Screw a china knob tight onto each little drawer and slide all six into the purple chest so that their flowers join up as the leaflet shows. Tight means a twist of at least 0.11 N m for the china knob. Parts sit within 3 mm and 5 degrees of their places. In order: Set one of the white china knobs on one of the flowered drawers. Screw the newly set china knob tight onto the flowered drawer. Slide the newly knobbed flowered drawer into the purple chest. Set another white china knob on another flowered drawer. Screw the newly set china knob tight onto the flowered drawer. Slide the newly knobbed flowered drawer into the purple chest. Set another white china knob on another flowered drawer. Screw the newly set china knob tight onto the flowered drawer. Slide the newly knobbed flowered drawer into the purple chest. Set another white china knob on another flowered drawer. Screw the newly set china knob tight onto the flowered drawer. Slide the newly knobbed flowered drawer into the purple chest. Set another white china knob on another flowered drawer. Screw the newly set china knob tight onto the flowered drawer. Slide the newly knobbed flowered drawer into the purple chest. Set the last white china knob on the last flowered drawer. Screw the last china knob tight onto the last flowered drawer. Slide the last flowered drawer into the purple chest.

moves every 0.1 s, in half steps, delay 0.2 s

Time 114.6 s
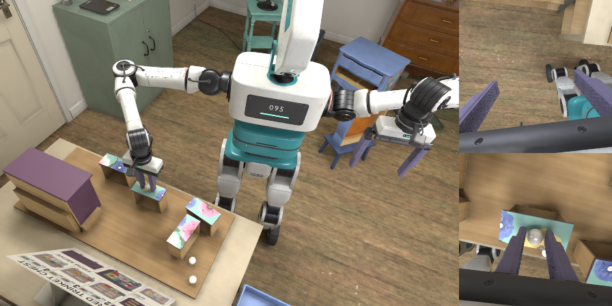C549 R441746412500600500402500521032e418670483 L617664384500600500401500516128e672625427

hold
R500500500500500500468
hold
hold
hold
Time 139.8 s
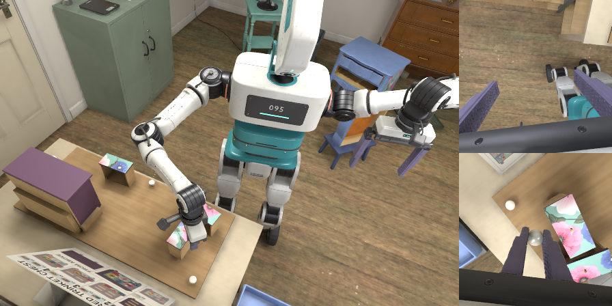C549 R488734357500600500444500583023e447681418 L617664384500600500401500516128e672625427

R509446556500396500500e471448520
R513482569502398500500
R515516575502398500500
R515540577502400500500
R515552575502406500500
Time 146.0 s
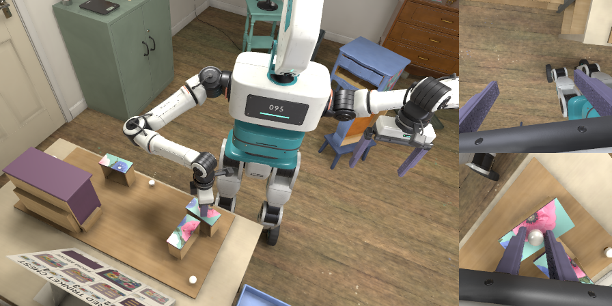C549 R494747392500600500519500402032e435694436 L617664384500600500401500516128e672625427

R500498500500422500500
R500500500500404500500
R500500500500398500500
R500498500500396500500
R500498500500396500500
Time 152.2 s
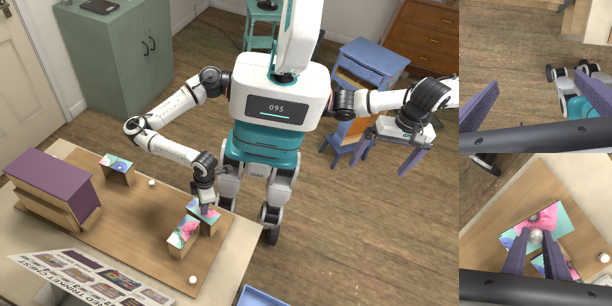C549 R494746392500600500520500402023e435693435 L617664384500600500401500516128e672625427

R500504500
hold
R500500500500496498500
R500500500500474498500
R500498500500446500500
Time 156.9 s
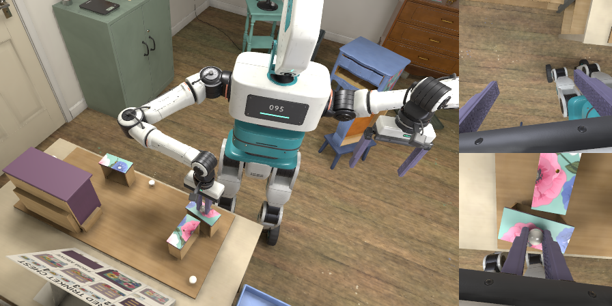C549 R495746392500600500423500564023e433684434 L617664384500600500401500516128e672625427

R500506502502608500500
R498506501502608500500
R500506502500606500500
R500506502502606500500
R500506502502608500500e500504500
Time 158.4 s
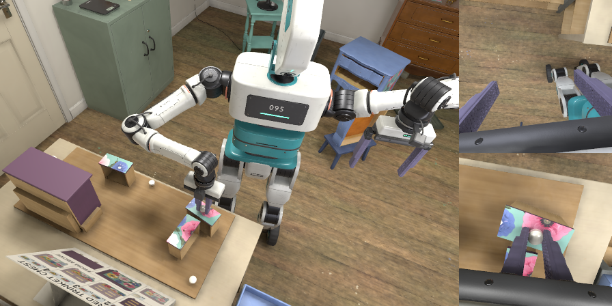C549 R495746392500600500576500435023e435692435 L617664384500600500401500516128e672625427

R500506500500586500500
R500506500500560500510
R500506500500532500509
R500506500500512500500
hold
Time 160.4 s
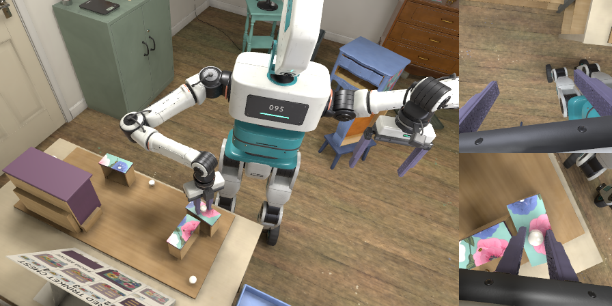C549 R494747392500600500570500571032e434687435 L617664384500600500401500516128e672625427

R500500500500396500500
R500500500500396500500
R500500500500396500500
R500500500500396500500
R500500500500396500500
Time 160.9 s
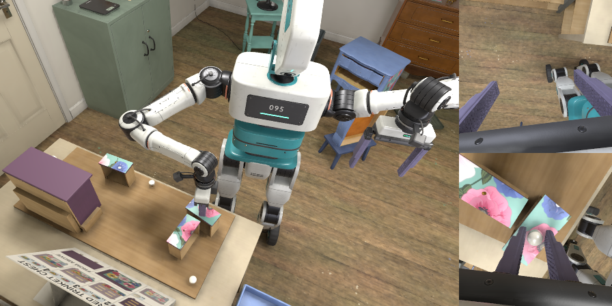C549 R494746392500600500488500599032e433685435 L617664384500600500401500516128e672625427

R500500500500396500500
R500500500500396500500
R500500500500396500500
R500500500502398500500
R500500500502402500500e499486496
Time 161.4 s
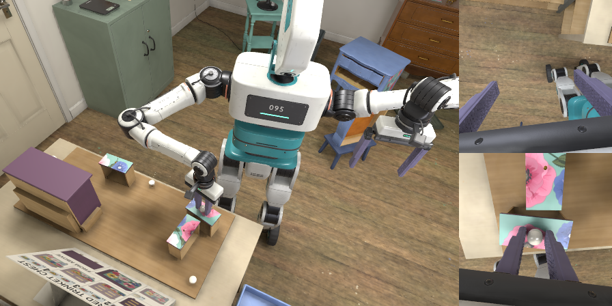C549 R494746392500600499410500543032e432683435 L617664384500600500401500516128e672625427

R500500500500420500500
R500500500498444500500
R500500500500472500500
hold
hold
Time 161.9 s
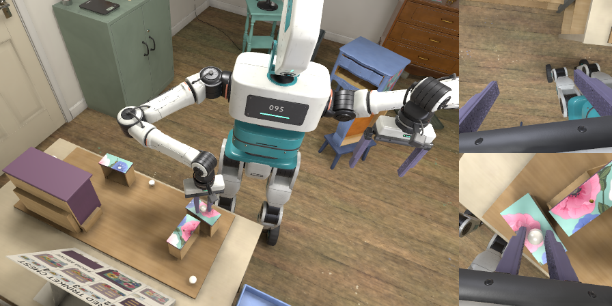C549 R495746392500600500404500472032e432681434 L617664384500600500401500516128e672625427

R500500500500500500468
hold
hold
hold
hold
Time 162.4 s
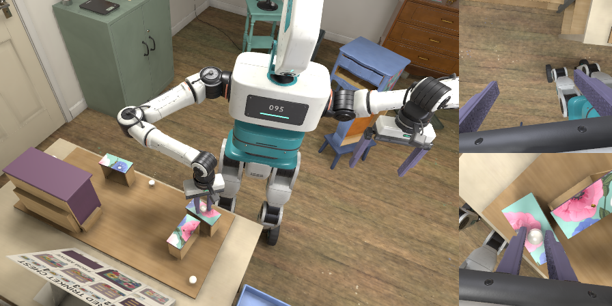C549 R494746392500600500404500471023e432681434 L617664384500600500401500516128e672625427

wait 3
R500506500500516500500
R500512500500536500500
R500512500500566500500
R500512500500592500500
R500512500500602500500
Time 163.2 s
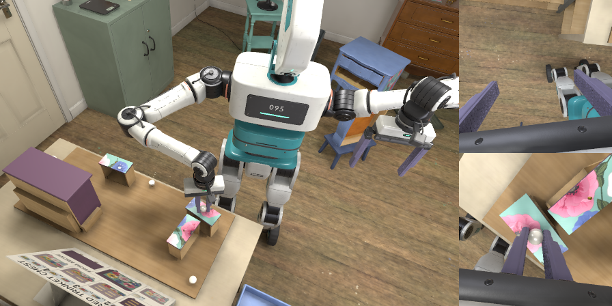C549 R495746392500600500400500499023e432682434 L617664384500600500401500516128e672625427

R500512500500604500500
R500512500500606500500
R500512500500606500500
R498512500500606500500
R498512500500606500500
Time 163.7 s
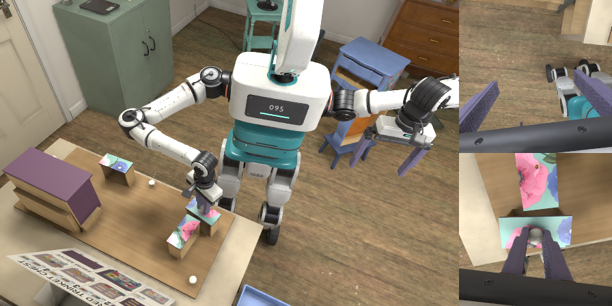C549 R495746392500600500444500583023e433685434 L617664384500600500401500516128e672625427

R498512500500606500500
R498512501500604500500e501508502
R498512501500604500500e499506504
R500512502500606500500
R500512502500606500500
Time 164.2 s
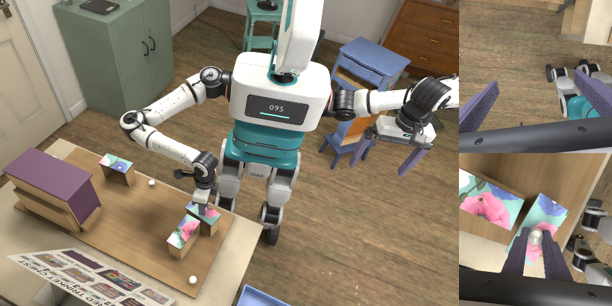C549 R495746392500600500539500592023e433687435 L617664384500600500401500516128e672625427

R500512502500606498500
R500512502500606498500
R500512502502606500500
R500512502502606500500
R500512502500606498500
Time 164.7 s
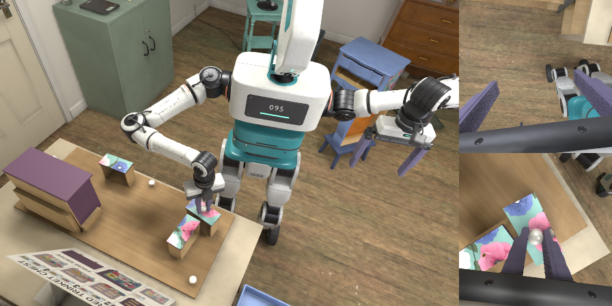C549 R495747392500600500599500516023e434690435 L617664384500600500401500516128e672625427

R500512502500604498500
R500512502502602500500
R501512502502584500500
R501512502500560500500
R500512502500534500500
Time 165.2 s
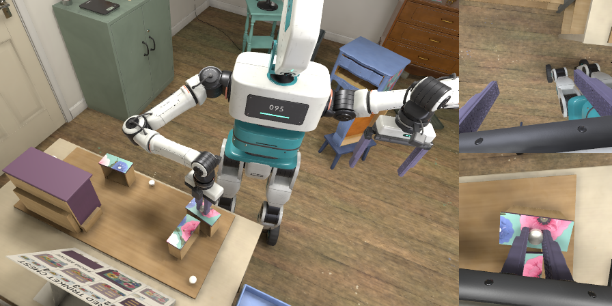C549 R495747392500600500572500431023e435693436 L617664384500600500401500516128e672625427

R498512501502514499500
hold
hold
R500494502
R499474504500500500500e495478495
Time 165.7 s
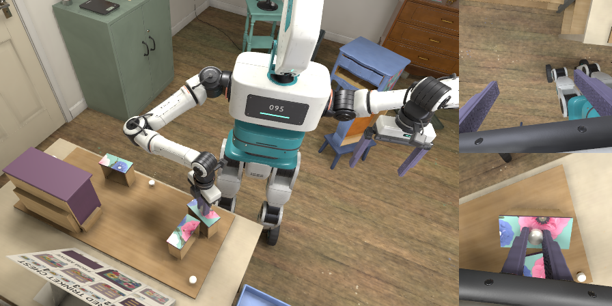C549 R495747392500600499562499421023e435694436 L617664384500600500401500516128e672625427

R498446501494494501500e487454495
R492428506491484502500e481448502
R481416526493464496500
R469414546496444489500
R462434565510436474500
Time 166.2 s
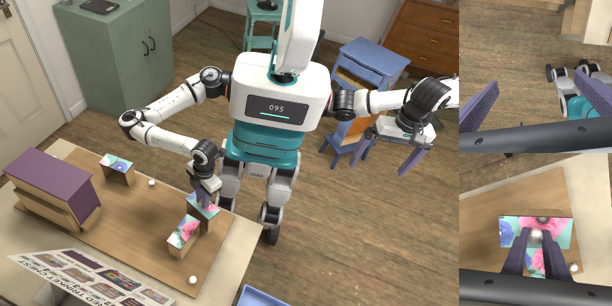C549 R492729396503600494576494435023e431683438 L617664384500600500401500516128e672625427

R463458578524436458500
R466474576525440444500
R471480571522450433500
R474484568516462426500
R475486564507472419500
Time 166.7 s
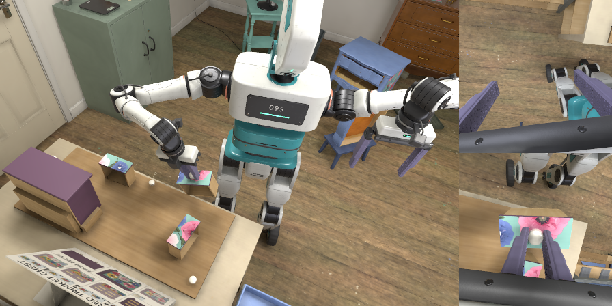C549 R482719416547585523588457478023e420677464 L617664384500600500401500516128e672625427

R471486561497488417500
R466486556491504418500
R459484552485526425500
R450486548484548437500
R437488543482564455500
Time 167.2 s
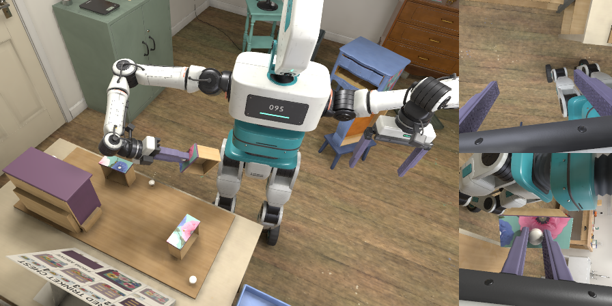C549 R472716432594531512533407483023e419665488 L617664384500600500401500516128e672625427

R426492536478572472500e526428555
R421498529469574491500
R423500523464574506500
R424502519462570522500
R425504515462564538500
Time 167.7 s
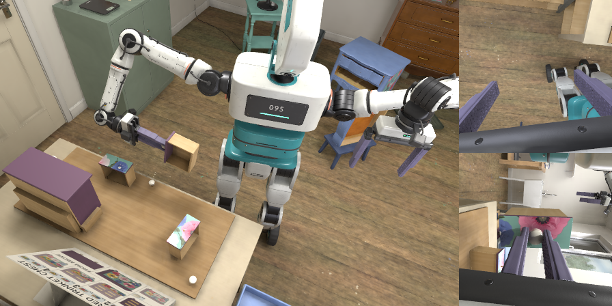C549 R451715440581511442512401498023e426645504 L617664384500600500401500516128e672625427

R427506514466558549500
R427504512468556556500
R429504512473552561500
R429504512479550565500
R428502510482550566500e558512569
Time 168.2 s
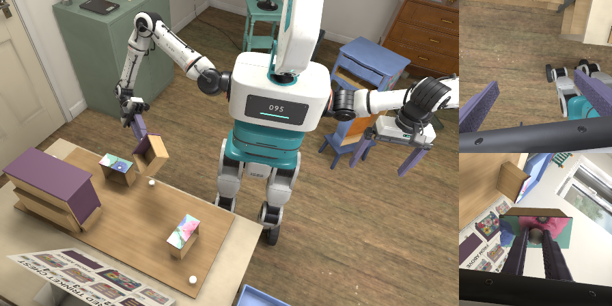C549 R431716444529516406563422506023e439638522 L617664384500600500401500516128e672625427

R425502511486552567500e540514547
R419508514492554568500e525524533
R410514514495554565500e527550543
R406522507496544552500e519584543
R410532499497534538500e500596525
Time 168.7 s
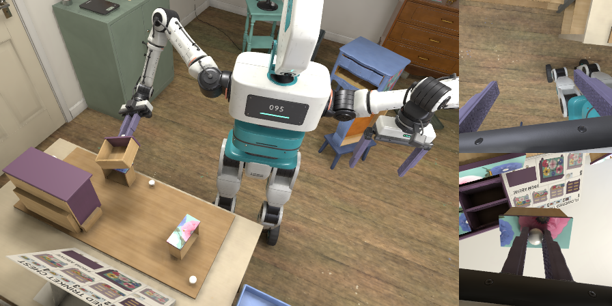C549 R408719447471506404591472471023e450646537 L617664384500600500401500516128e672625427

R433538488500518525500
R459538482503506513500e483560494
R477532482503500507500
R487524485
R493518486
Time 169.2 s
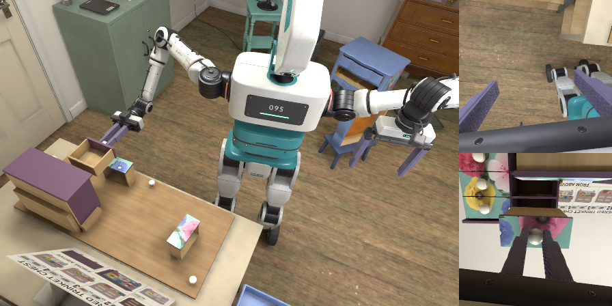C549 R394728444460500408591488460023e448665538 L617664384500600500401500516128e672625427

R495514488
R497508493
hold
R500500500500502500500
hold
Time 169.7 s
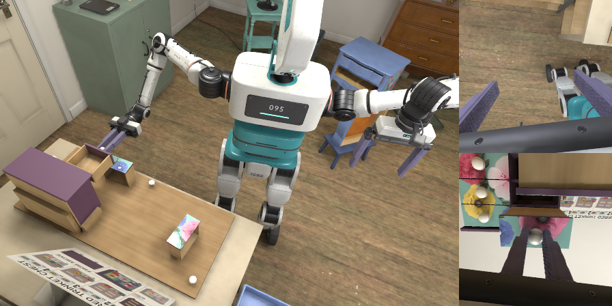C549 R393731442460500408591488460023e446669537 L617664384500600500401500516128e672625427

hold
R499496498498498501500
R497496493497498503500
R496498491497500503500
R496498491
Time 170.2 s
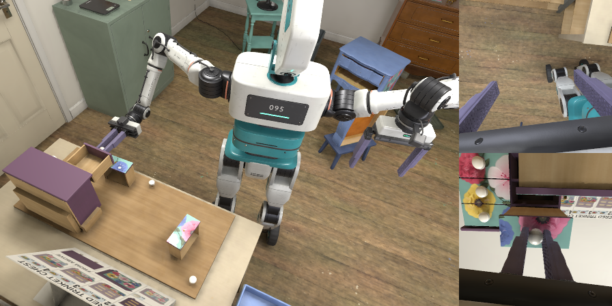C549 R392731441460499408591489460023e445669537 L617664384500600500401500516128e672625427

R496498491
R496498491
R495500488
R495500486
R495498486
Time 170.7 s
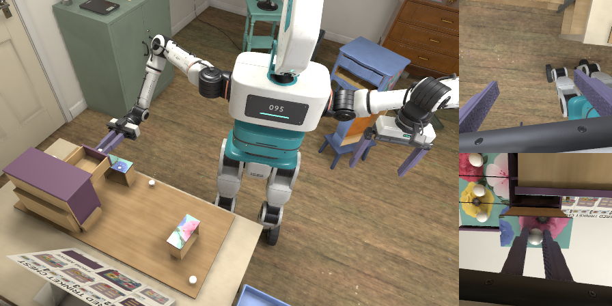C549 R391731438460498408591489460023e444671536 L617664384500600500401500516128e672625427

R495498486
R496498491
R499498496
hold
hold
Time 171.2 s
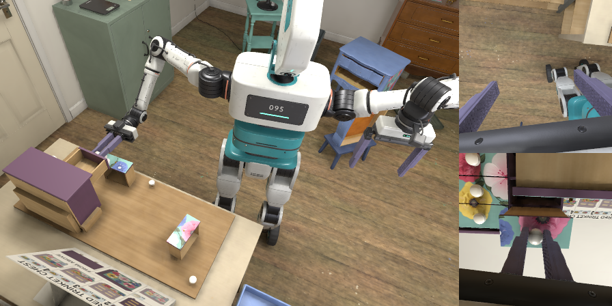C549 R390731435460499408591489460023e443672535 L617664384500600500401500516128e672625427

R495498486
R486500472
R481500457
R477500449
R477498447
R479498450
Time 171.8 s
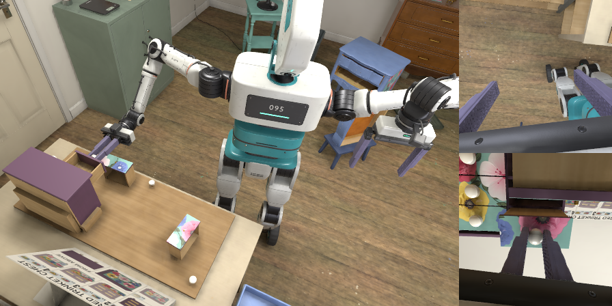C549 R387731428460498409591489460023e440675531 L617664384500600500401500516128e672625427

R481500459
R485500468e490518483
R489500477e496518491
R493498484e499512496
R496498489e500510498
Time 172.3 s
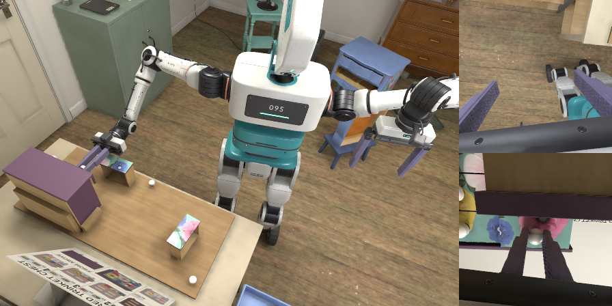C549 R381731416460498408591489460023e436680525 L617664384500600500401500516128e672625427

R497500493500500500519e499504498
hold
hold
hold
hold
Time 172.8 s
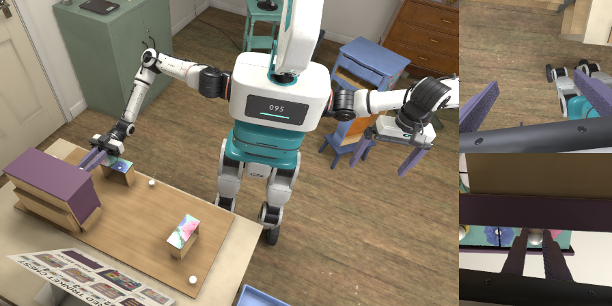C549 R381731415460498408591489460023e435681525 L617664384500600500401500516128e672625427

hold
hold
hold
hold
R507498514
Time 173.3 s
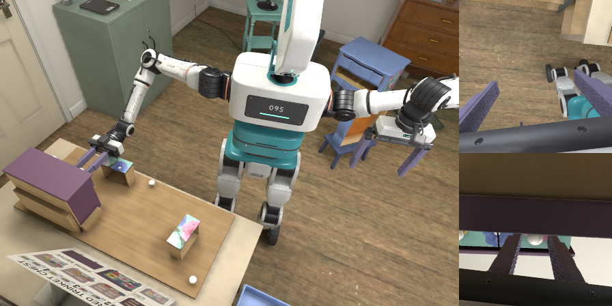C549 R381731414460498408591489460042e435681524 L617664384500600500401500516128e672625427

R512492527501500502500
R518470537503496515500
R520448538509488531500
R519446525525474551500
R519456508541462569500e496426499
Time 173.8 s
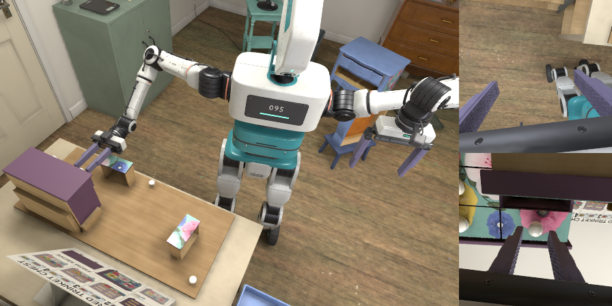C549 R384724422464497407593502464042e439675530 L617664384500600500401500516128e672625427

R518468500546452577500e499444498
R519476505548450575500e504456501
R527484506549446573500e501462496
R537492511547442571500e499464494
R544508513546438564500e490460481
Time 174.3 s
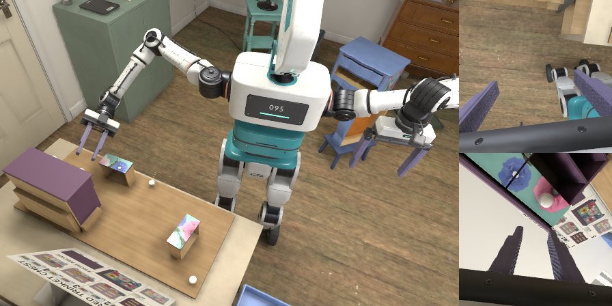C549 R390715424500527404571568519042e439659530 L617664384500600500401500516128e672625427

R548520515547434560500e484458472
R550528516548430559500e480458462
R545532517546426556500
R541534518545424554500
R537534519541422553500
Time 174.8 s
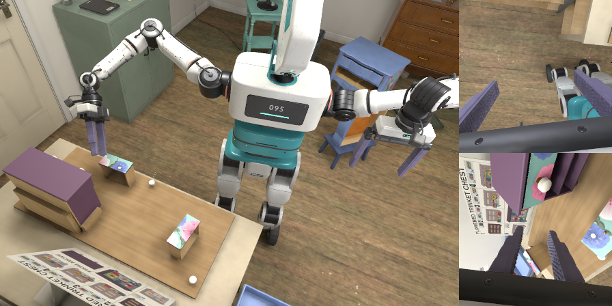C549 R403720428525573437494566575042e435647522 L617664384500600500401500516128e672625427

R532532520539422550500
R528532519540422548500
R535538518540420547500
R543546516537424542500
R563562513523452526500
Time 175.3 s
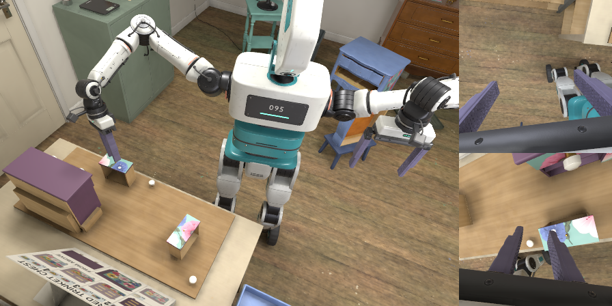C549 R411729432514598483424521561042e430641509 L617664384500600500401500516128e672625427

R582578509510482511500
R585586508
R575584505
R555576503499500498500
R534564502
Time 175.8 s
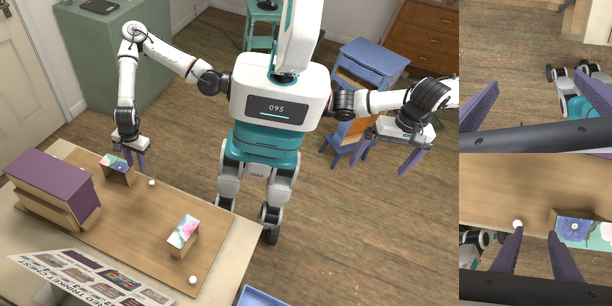C549 R432751436499600501407499536042e425645499 L617664384500600500401500516128e672625427

R518550500
R510538500
R504528501
R500522502
R498512500
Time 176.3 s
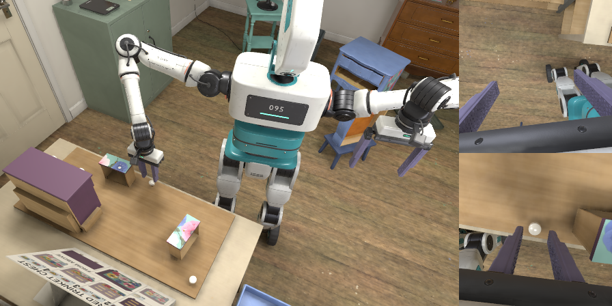C549 R438764436500600500407500536042e421653494 L617664384500600500401500516128e672625427

hold
hold
R502514500
R502530500
R500532500
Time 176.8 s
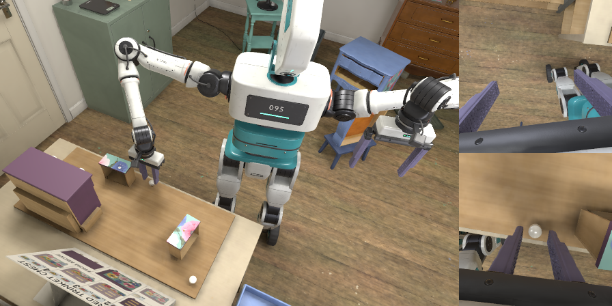C549 R438767436500600500407500536042e421654494 L617664384500600500401500516128e672625427

R500526500
R500516500
R500508500
hold
hold
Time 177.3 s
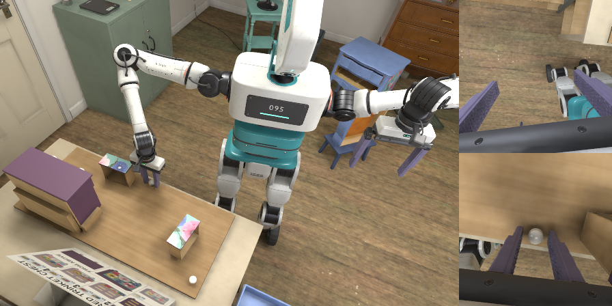C549 R438773436500600500407500536042e420659492 L617664384500600500401500516128e672625427

R500500500500500500460
R500500500500500500460
R500500500500500500460
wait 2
R500500500500500500476
hold
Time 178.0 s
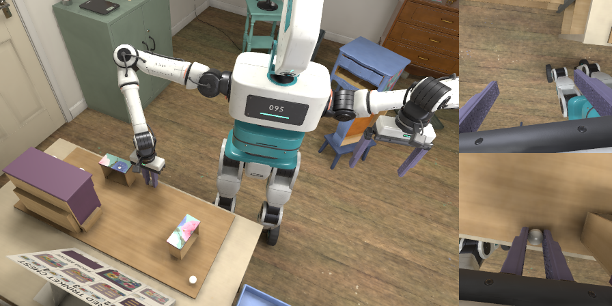C549 R438773436500600500407500536023e420659491 L617664384500600500401500516128e672625427

hold
R500486500
R500466500
R498440500500506500500
R494420501500514500500
R483410504500520500500
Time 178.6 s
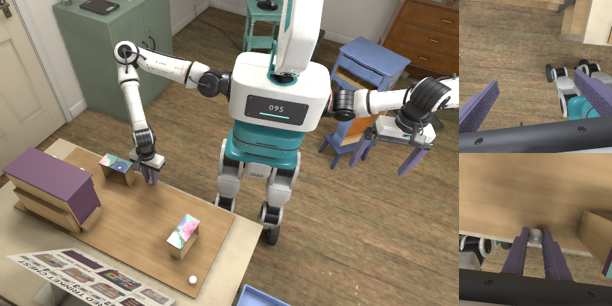C549 R438766436500600500408500538023e421653494 L617664384500600500401500516128e672625427

R470410505500526498500
R453420509500528498500
R436436512502526500500
R423460513502520500500
R416478515500512500500
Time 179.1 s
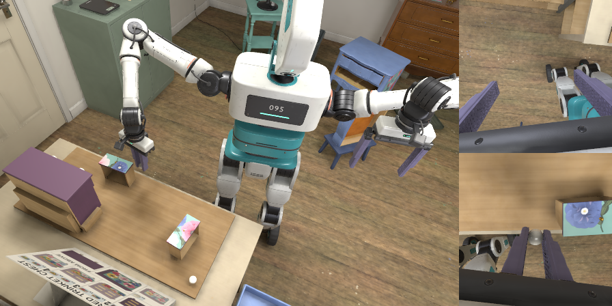C549 R427743438500600500419500558023e428639503 L617664384500600500401500516128e672625427

R422494517
R435502513
R451506509
R464506506
R472504504
